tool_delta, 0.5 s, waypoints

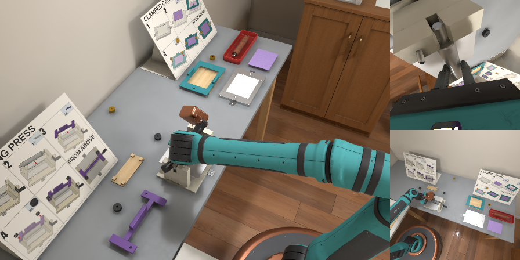R -26 897 725, 2 77 63, -84 -33 43, 27. Camera 1795, -1 75 67, 100 1 0

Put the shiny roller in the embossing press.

R507496509500500500473
